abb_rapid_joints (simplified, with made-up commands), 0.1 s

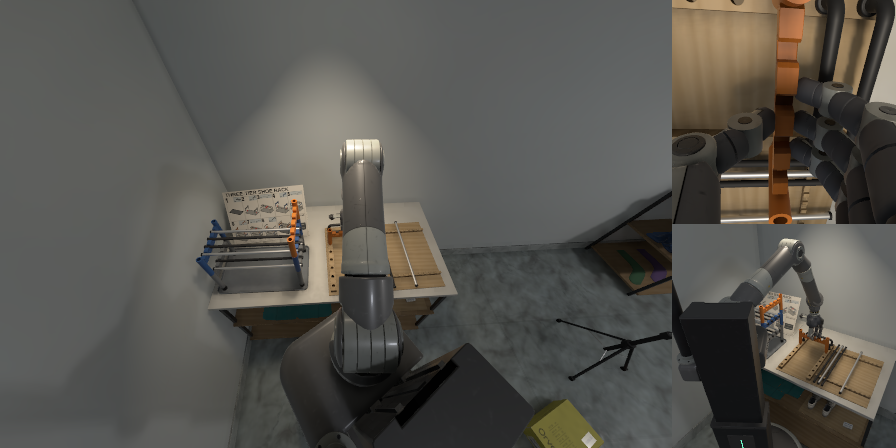R joints 35 61 -1 89 -5 30 -15, 554 -353 133, 6 -3 -100, 86 -50 7, 11, tips 0 -18 176, 30 16 178, 0 16 178, -30 16 178. Torso joints 915. Base. Head -35 50. Camera 4 112 1059, 52 -36 -77, -57 -82 0
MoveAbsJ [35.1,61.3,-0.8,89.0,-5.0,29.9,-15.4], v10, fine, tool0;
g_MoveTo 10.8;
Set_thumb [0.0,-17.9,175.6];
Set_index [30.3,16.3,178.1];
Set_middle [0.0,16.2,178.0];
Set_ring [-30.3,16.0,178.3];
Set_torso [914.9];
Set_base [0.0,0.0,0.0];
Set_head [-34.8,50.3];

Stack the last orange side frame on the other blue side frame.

MoveAbsJ [35.0,56.7,-0.7,91.1,-6.2,33.2,-17.0], v300, fine, tool0;
g_MoveTo 0.0;
Set_thumb [0.0,-4.3,170.0];
Set_index [30.3,9.1,175.7];
Set_middle [0.0,9.1,175.6];
Set_ring [-30.3,8.2,175.8];
